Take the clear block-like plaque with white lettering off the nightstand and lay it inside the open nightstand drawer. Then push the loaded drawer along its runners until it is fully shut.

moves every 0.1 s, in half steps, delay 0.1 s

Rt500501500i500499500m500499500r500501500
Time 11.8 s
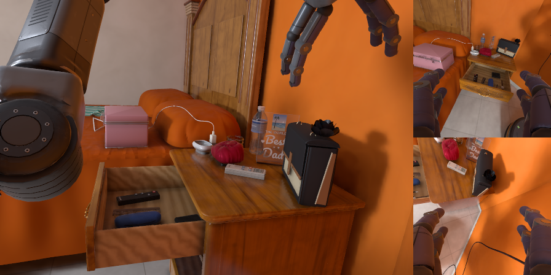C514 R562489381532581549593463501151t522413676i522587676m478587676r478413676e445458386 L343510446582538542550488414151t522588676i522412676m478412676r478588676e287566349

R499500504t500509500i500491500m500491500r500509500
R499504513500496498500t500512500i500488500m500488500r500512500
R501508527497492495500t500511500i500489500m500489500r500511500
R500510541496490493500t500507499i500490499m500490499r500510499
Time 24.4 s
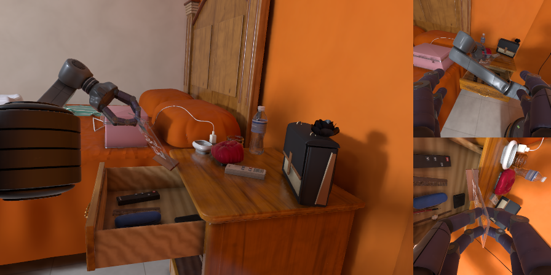C514 R436553492582558498552429547000t522493675i522511676m478514673r478495674e396556396 L343510446582538542549488414151t522588676i522412676m478412676r478588676e287566349

R494582485501504498500e515556486
R515578492501506496500e517546487
R533570502503506495500
R546562509504506493500
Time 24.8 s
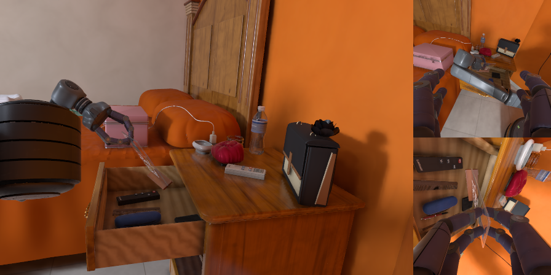C514 R436570490583556496552427545000t522493675i522511676m478514673r478495674e400566393 L343510446582538542549488414151t522588676i522412676m478412676r478588676e287566349

R551556512504506493500
R551554512504508493500
R547550513504506493500
R545546513504506493500
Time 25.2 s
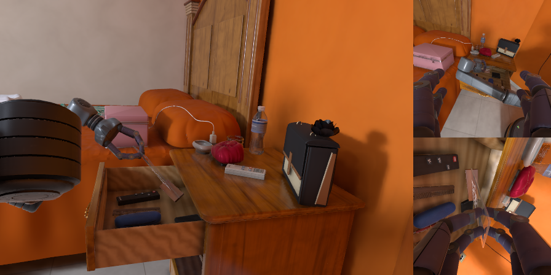C514 R447583492585552493551424540000t522493675i522511676m478514673r478495674e406571395 L343510446582538542550488414151t522588676i522412676m478412676r478588676e287566349

R542542510504506493500i500466479m500475486r500518491
R537540509505506495500
R531538509506508499500e513496511
R522536507507510502500e507488513
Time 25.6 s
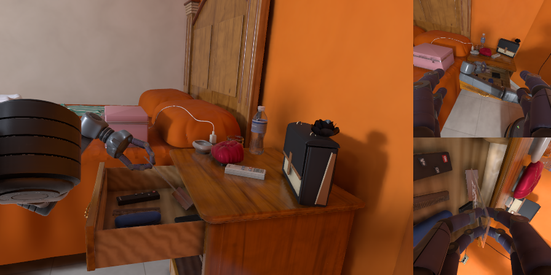C514 R456593495586550490550421535000t522493675i522511676m478514673r478495674e411572397 L343510446582538542550488414151t522588676i522412676m478412676r478588676e287566349

R516536504509512510500
R511542503510514516500
R507544502514514521500
R504542501515514525500t500521489m500478488r500520491
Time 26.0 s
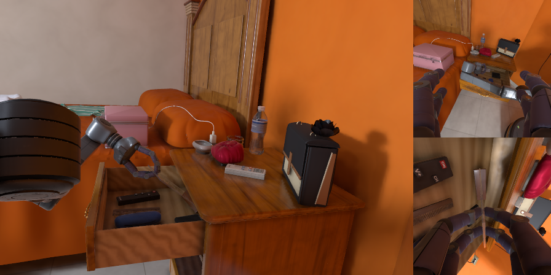C514 R459602495580558485560423524000t522493675i522510675m478512672r478494675e413570400 L343510446582538542550488414151t522588676i522412676m478412676r478588676e287566349

R504536501512512524500
R504528501509510518500i500467481m500480490r500523489
R504520501505506513500
R502512500502502510500t500524487m500482491r500525487
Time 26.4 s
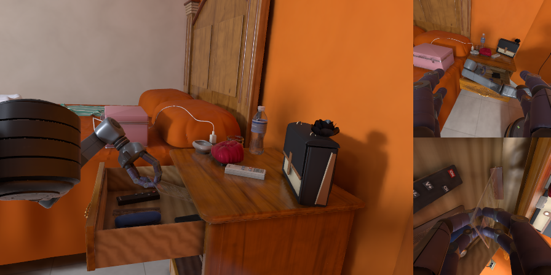C514 R460609496570570485572431512000t522490676i522509674m478510671r478491676e413569400 L343510446582538542550488414151t522588676i522412676m478412676r478588676e287566349

R502508500
hold
hold
Rt500515492i500480490m500490495r500516492
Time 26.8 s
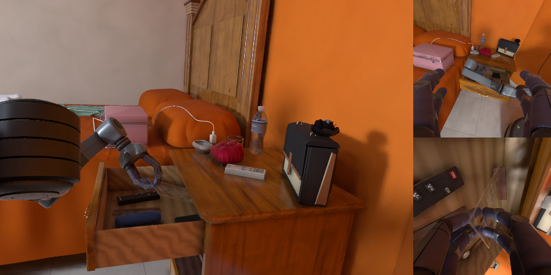C514 R459610496569571485572432511000t522490676i522510674m478510671r478491676e413569400 L343510446582538542550488414151t522588676i522412676m478412676r478588676e287566349

Rt500503499i500496499m500498499r500503499
Rt500499500i500501500m500501500r500499500
Rt500498500i500502500m500503500r500498500
R500500500t500497499i500504500m500504500r500497499
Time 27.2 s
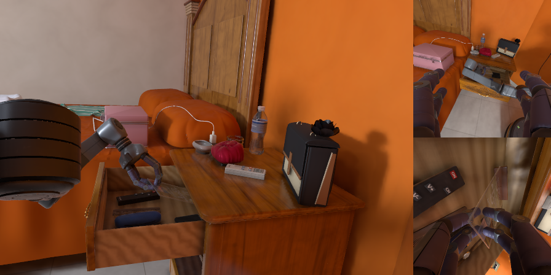C514 R460610496568572485573433511004t522487677i522511674m478511671r478488677e413569400 L343510446582538542549488414151t522588676i522412676m478412676r478588676e287566349

Rt500493499i500507500m500508501r500493499
Rt500483499i500518501m500519503r500482499
Rt500482499i500514502m500517504r500481499
R500498500t500486498i500509501m500511503r500484498
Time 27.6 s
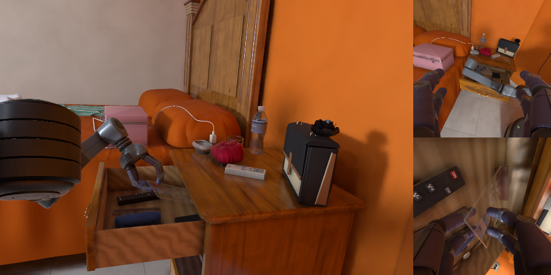C514 R460611496567572485574434511034t522471676i522525675m478527674r478474676e413569400 L343510446582538542549488414151t522588676i522412676m478412676r478588676e287566349

Rm500502502r500496500
Rm500498501r500503501
R496500501500502502500t500501500r500505501
R492504502501502504500t500498501i500499500m500499500r500501500
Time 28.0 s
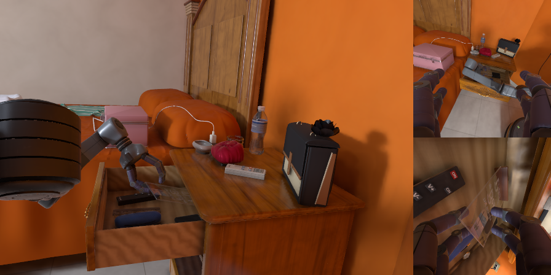C514 R459611496567573484574434511043t522465675i522527676m478528676r478470676e413569400 L343510446582538542550488414151t522588676i522412676m478412676r478588676e287566349

R488506503500502506500t500507499i500486496m500487496r500512496
R484510502500502508500t500516496i500474491m500475491r500524491
R482510503501502510500t500522493i500470487m500470487r500531487
R481510505501502510500t500513496i500482492m500482492r500519492
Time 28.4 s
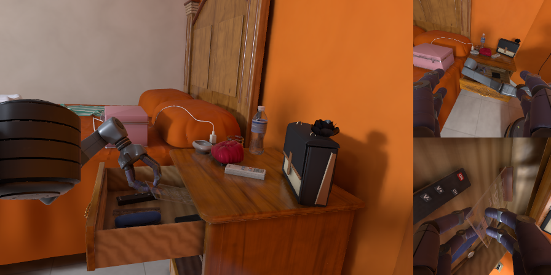C514 R456613496563576484578438510011t522480671i522510670m478508669r478484671e413567401 L343510446582538542550488414151t522588676i522412676m478412676r478588676e287566349

R477512506501500510500t500492505i500520506m500521507r500486505
R474516505499500511500t500488507i500524507m500526509r500485505
R473512507499500511500t500489506i500526507m500526508r500483505
R471504507500502508500t500496502i500508502m500508502r500493502
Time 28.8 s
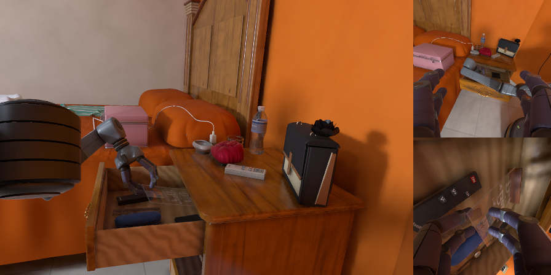C514 R451616498557580483582443509041t522470677i522531677m478530677r478470677e413564403 L343510446582538542550488414151t522588676i522412676m478412676r478588676e287566349

R469502506500502506500i500498500m500498500r500501500
R467500508t500502499i500494499m500496499r500504499
R465490509t500502499m500497499r500504499
R465478507t500502498
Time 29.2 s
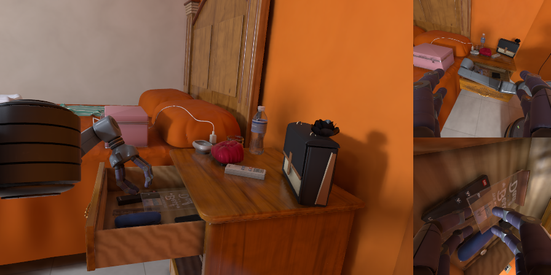C514 R443615499555581483583445508039t522471677i522529676m478528676r478471676e413559405 L343510446582538542550488414151t522588676i522412676m478412676r478588676e287566349

R469458506502498501500t500502499
R474442503504496501500
R477422500508496500500
R479408497511494501500
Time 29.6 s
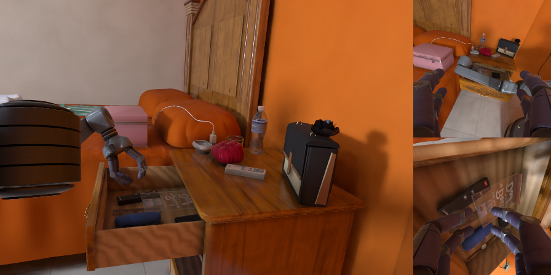C514 R437603500555582487583445508037t522473676i522528676m478528676r478472676e408557404 L343510446582538542549488414151t522588676i522412676m478412676r478588676e287566349

R480398495515490502500e449496470
R478400493515488502500e450494465
R468416496515486502500
R453444504513488503500e479502481
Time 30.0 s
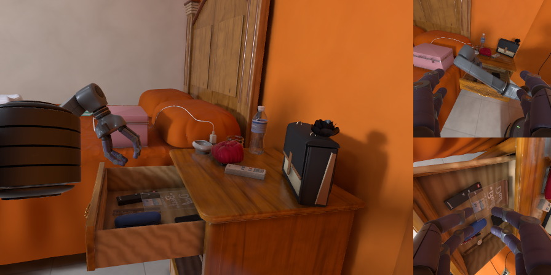C514 R432582500554584502584446510036t522473676i522528676m478528676r478472676e398556397 L343510446582538542549488414151t522588676i522412676m478412676r478588676e287566349

R433480511511488503500e493512489 L500500500
R418508517509488504500e499512494
R406528520508488506500e499506496
R400536521508490506500e498496499
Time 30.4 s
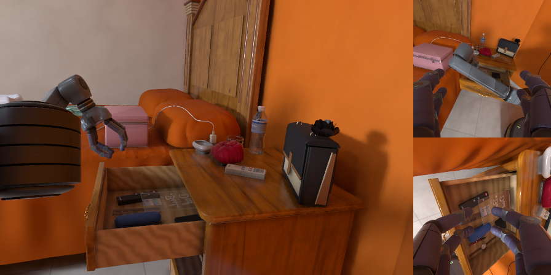C514 R414582504550586513585448513036t522473676i522528676m478528676r478472676e397558395 L343510446582538542550488414151t522588676i522412676m478412676r478588676e287566349

R401540523506490507500e500486506
R403540523504490507500
R410544519503492505500
R422554510501494504500
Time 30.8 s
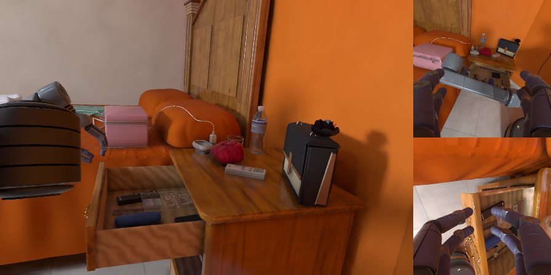C514 R393591508547587519585451517036t522473676i522528676m478528676r478472676e396552397 L343510446582538542550488414151t522588676i522412676m478412676r478588676e287566349

R444568498498496500500
R466584488496500499500
R486596477494502500500
R501600471494502500500
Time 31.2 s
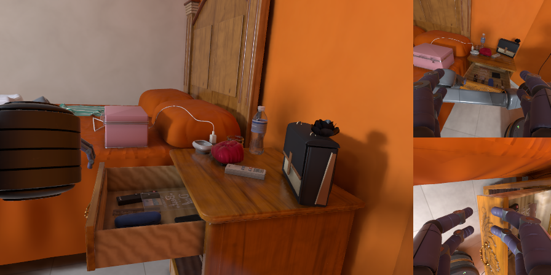C514 R385608506548587516585450519036t522473676i522528676m478528676r478472676e398550399 L343510446582538542550488414151t522588676i522412676m478412676r478588676e287566349

R505594470494500500500
R504576476495500497500
R502552483
R501530489498502500500
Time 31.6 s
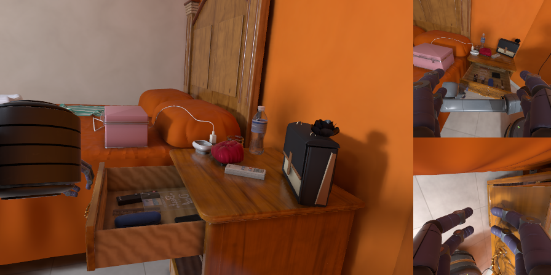C514 R386625501549586513584449520036t522473676i522528676m478528676r478472676e398557397 L343510446582538542550488414151t522588676i522412676m478412676r478588676e287566349

R501512496
hold
hold
hold
hold
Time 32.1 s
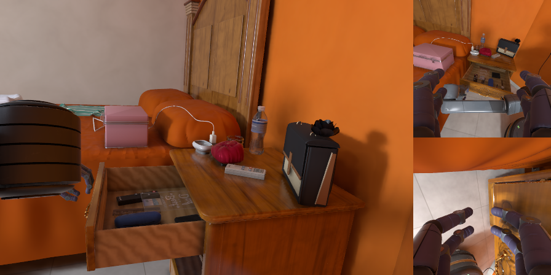C514 R386627500549587512584450520036t522473676i522528676m478528676r478472676e398557397 L343510446582538542550488414151t522588676i522412676m478412676r478588676e287566349

R504498501t500505500i500494500m500495500r500506500
R509498504
R518500506t500505500i500494500r500506500
R529500507t500505500i500494500m500495500r500506500
R538500511500498498500t500505500i500494500m500495500r500506500
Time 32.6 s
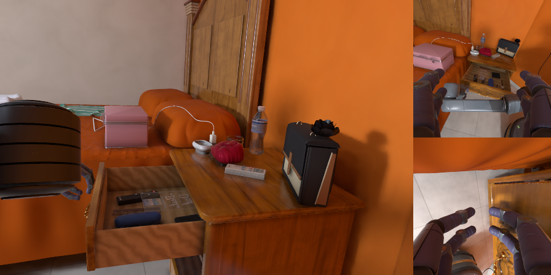C514 R388627501548587512584450520025t522478676i522522676m478523676r478478676e399560396 L343510446582538542549488414151t522588676i522412676m478412676r478588676e287566349

R547500513501498496500t500505500i500494500r500506500
R555500515502498493500t500505500i500494499m500495500r500506499
R569504519502496491500t500505500i500497501m500498501r500506500
R583506524503494489500t500505500i500499502m500500502r500505500
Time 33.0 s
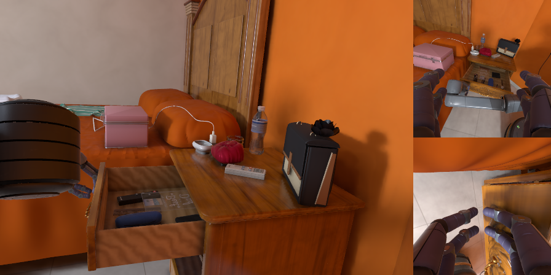C514 R397626503552584514582446522005t522485676i522509674m478511674r478485676e401565395 L343510446582538542550488414151t522588676i522412676m478412676r478588676e287566349

R589508527504492484500t500505500i500499502m500500502r500505500
R594508528506492482500t500505500i500499501m500501502r500506499
R592508528506490482500t500505500i500500501m500501503r500506500
R592508528508488482500t500502499m500504502r500503499
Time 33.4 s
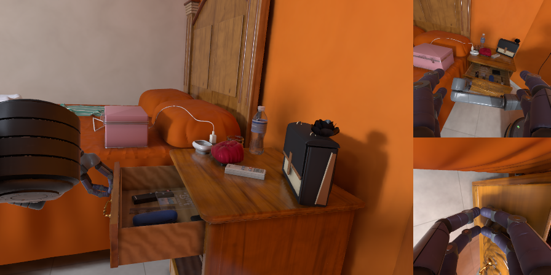C514 R415626509561577520573436524000t522489677i522505675m478505674r478489677e407573394 L343510446582538542549488414151t522588676i522412676m478412676r478588676e287566349

R589506527507488480500t500505498i500495498m500499500r500508497e530542486
R591506526509488479500t500505498r500509496e532542488
R592506528509488479500e538542486
R594504530510488481500m500502500r500509496e543540489
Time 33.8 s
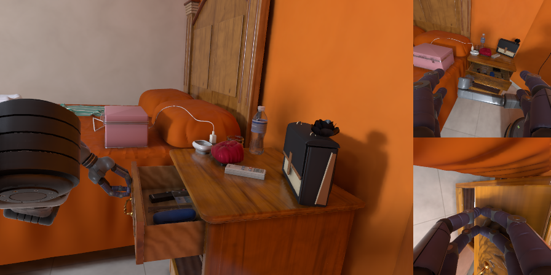C514 R432626514570565530560424525000t522491676i522506676m478502673r478488677e414581391 L343510446582538542549488414151t522588676i522412676m478412676r478588676e287566349

R594504530508488483500m500503500
R594502528508488483500i500495498r500509496
R594502528507490486500m500504501r500509496
R589502527505492488500t500504498m500506502r500509496
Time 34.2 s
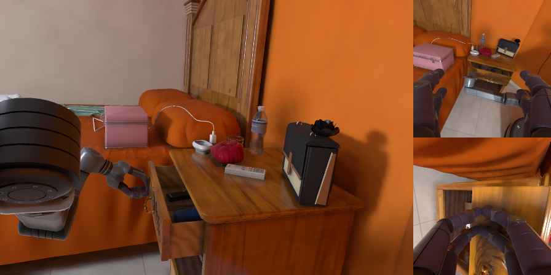C514 R450627519576553539547415524000t522491676i522506676m478500671r478487678e423588390 L343510446582538542549488414151t522588676i522412676m478412676r478588676e287566349

R583502526506492490500
R572500523504494493500i500496498r500509497
R563498519505496495500t500503498m500506503r500508497
R552498516
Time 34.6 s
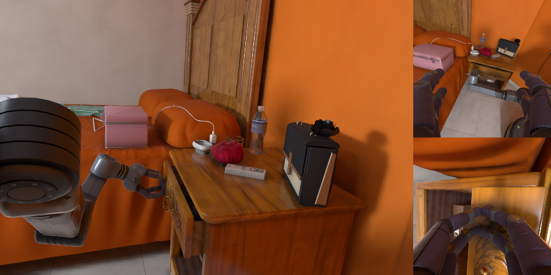C514 R465627524577547543541412523000t522491676i522506676m478501671r478486677e430590391 L343510446582538542550488414151t522588676i522412676m478412676r478588676e287566349

R545498515501498498500
R540498512
R538498513m500506503
R534498512
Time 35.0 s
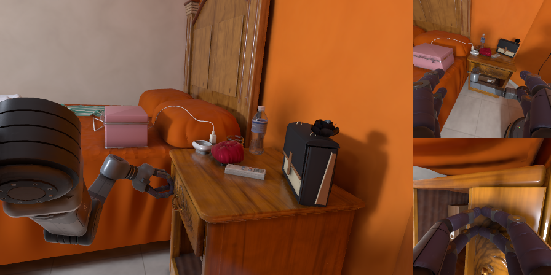C514 R472627526577546543540411523000t522490676i522506675m478501671r478486677e433590392 L343510446582538542550488414151t522588676i522412676m478412676r478588676e287566349

R529498509
R522498507i500497498
R522498507t500503499i500497499
Rr500508498
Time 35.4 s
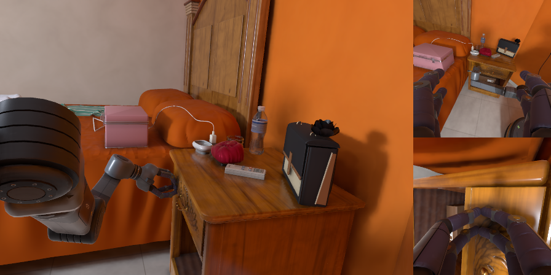C514 R474627526577547543541411523000t522490676i522506675m478500670r478486677e434589393 L343510446582538542550488414151t522588676i522412676m478412676r478588676e287566349

Ri500497499
R520500507 L502500500
R522500507
L502500501
hold
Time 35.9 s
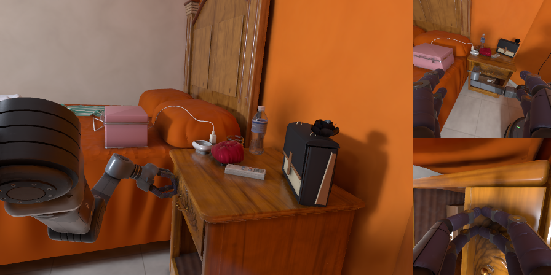C514 R474627527577547543541412523000t522490676i522506676m478500670r478485677e434589393 L343510446582538542549488414151t522588676i522412676m478412676r478588676e287566349

R520500507t500502499m500507504r500508498
R516498504t500496500i500505500m500514505r500501499 L502498500
R509498502t500484500i500518501m500526506r500488500
R496498499t500479500i500526501m500533506r500480500
R478494493t500481500i500525501m500536507
